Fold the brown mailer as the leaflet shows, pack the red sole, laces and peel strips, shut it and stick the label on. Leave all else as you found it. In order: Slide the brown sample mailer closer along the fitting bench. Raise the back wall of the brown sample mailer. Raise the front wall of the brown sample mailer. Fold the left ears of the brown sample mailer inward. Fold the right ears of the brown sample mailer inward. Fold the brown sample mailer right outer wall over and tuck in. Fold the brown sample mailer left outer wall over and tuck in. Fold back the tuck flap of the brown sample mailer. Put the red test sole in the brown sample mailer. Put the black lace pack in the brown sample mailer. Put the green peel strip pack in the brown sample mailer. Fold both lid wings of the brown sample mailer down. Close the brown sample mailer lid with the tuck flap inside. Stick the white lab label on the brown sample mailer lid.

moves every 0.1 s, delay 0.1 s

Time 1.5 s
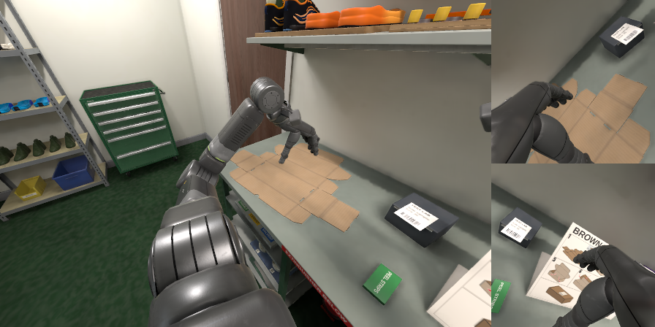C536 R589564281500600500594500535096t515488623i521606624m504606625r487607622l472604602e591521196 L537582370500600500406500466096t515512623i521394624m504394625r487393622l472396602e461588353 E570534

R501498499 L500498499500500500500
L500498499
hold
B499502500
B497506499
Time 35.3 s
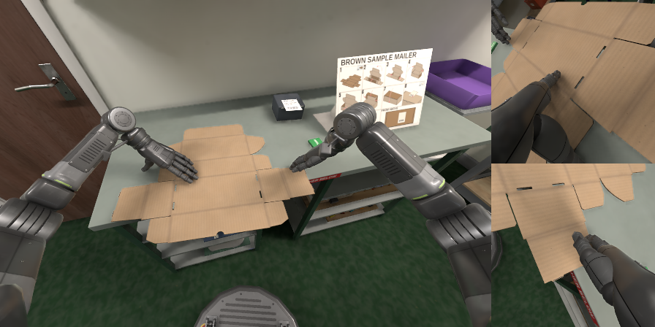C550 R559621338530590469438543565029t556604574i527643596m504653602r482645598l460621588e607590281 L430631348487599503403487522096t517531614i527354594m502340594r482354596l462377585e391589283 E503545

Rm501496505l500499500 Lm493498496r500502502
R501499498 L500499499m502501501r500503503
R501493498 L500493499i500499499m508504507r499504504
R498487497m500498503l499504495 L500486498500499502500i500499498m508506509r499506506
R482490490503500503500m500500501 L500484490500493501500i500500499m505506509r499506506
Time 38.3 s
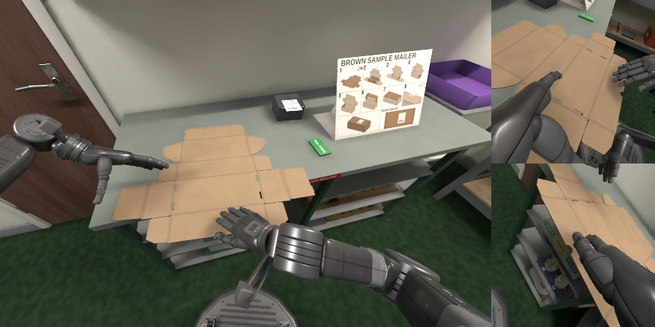C549 R500628288500600500430500572030t556604574i527643596m504653602r482645598l461621588e586618269 L425603318547563438437475427096t517531614i527357597m504347602r482355598l462377585e370576256 E503545

L495490500485489490500
L495490500485489490500
L495491500486490491500
L494491500486490491500
L495491500485490491500
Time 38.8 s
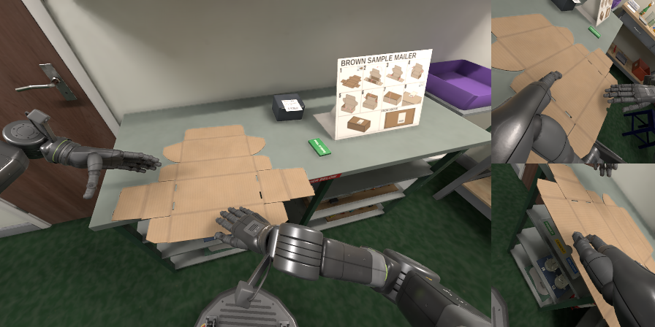C549 R500628288500600500430500572030t556604574i527643596m504653602r482645598l461621588e586619269 L423597318567538436445467423096t517531614i527357597m504347602r482355598l462377585e369575253 E503545

L494491500484490490500
L494491501485490490500
L493492502485490491500
L493494504484490491500
L492496507483491491500
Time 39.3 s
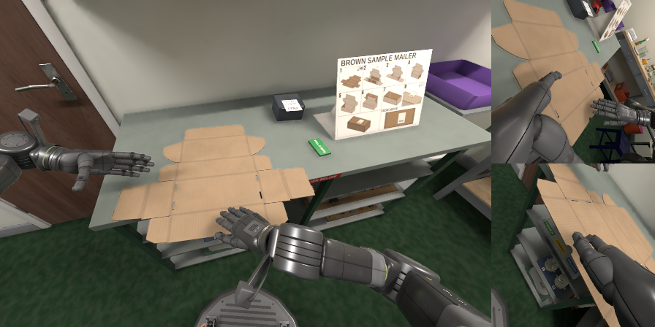C549 R500628288500600500430500572030t556604574i527643596m504653602r482645598l461621588e586619269 L420592319582507444453454425096t517531614i527357597m504347602r482355598l462377585e368574250 E503545

L491498510483492491500
L490500513484493492500
L493500510489495494500
hold
hold
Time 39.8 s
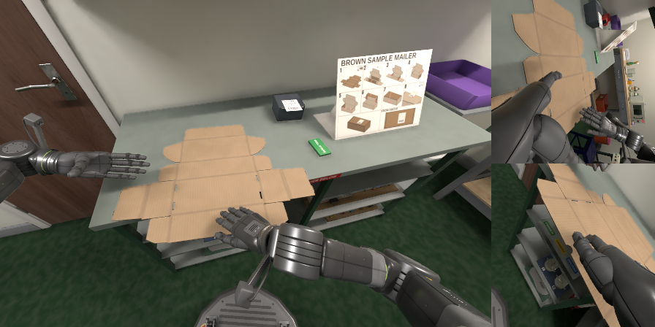C549 R500628288500600500430500572030t556604574i527643596m504653602r482645598l461621588e586618269 L416592323587489451454445431096t517531614i527357597m504347602r482355598l462377585e370578252 E503545

R501499499
hold
Rl500499500
hold
R500501501 L501499501
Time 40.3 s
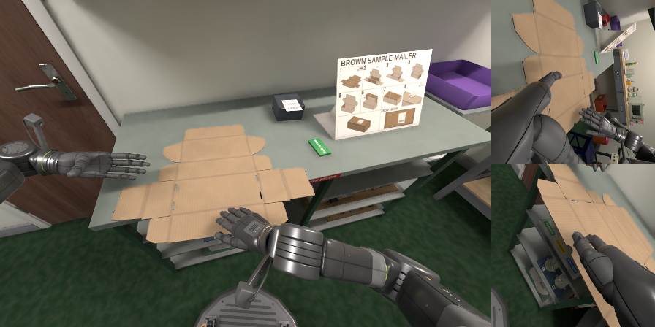C549 R500627288500600500430500572030t556604574i527643596m504653602r482645598l461619591e586619269 L416592323586489451453445431096t517531614i527357597m504347602r482355598l462377585e370578252 E503545

Rl499504495
hold
hold
L496501507493498497500
L491503515486496494500
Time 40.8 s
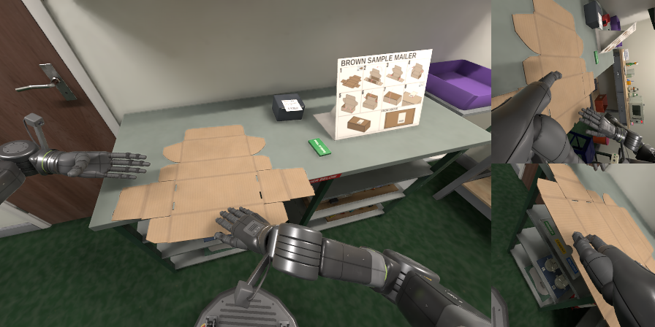C549 R500628288500600500430500572030t556604574i527643596m504653602r482645598l461621588e586619269 L416592324587487452453444432096t517531614i527357597m504347602r482355598l462377585e370578253 E503545

L487505520482494492500
L487504520482494492500
L487504520482494492500
L487503519482494492500
L487503519482494492500
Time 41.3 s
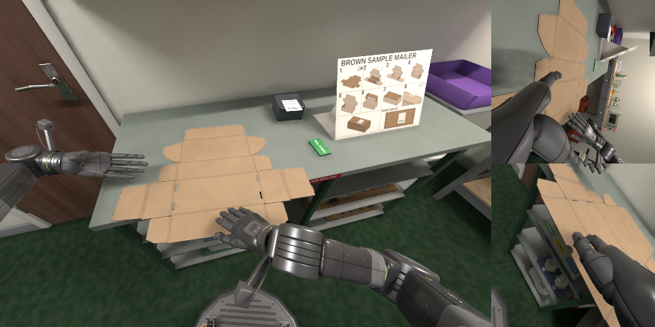C549 R500628288500600500430500572030t556604574i527643596m504653602r482645598l461621588e586619269 L409593335587462468451432446096t517531614i527357597m504347602r482355598l462377585e375584261 E503545

R501500500 L487503519482494492500
R501505500 L488503519482494492500
R501510500 L488503519482494491500
R501513499 L488502519483494491500e513509517
R501514499 L489504518483494492500e514510516
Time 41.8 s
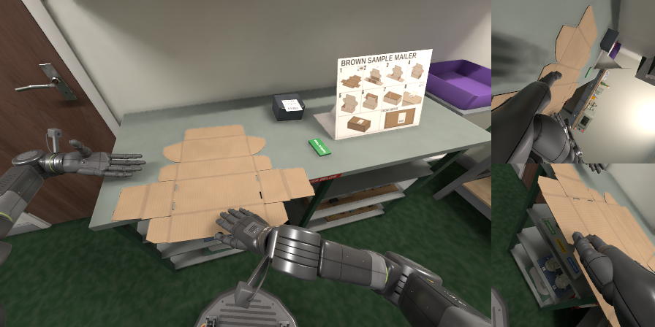C549 R500631288500600500430500572030t556604574i527643596m504653602r482645598l461621588e587619267 L402595345582444491445425462096t517531614i527357597m504347602r482355598l462377585e380588269 E503545

R501514499 L497508515485494494500e511512506
R501514500 L505514512486493495500e506515496
R501514500 L511518509487493496500e504518489
R501513500 L511517509488493497500e505516488
R501509500 L508510506492495498500e503511492
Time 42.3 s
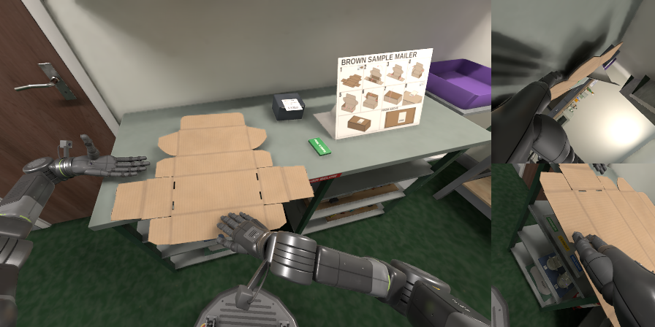C550 R500637288500600501430500572030t556604574i527643596m504655601r482645598l461621588e590620263 L403601352577438514442423474096t517531614i527357597m504347602r482355598l462377585e384594268 E503545

Rm500498502 L508503503e502506497
L521499506500502501500
L539498511500506501500
Rl500499500 L552499515500508501500
R501500500m501498502 L554499516500508501500
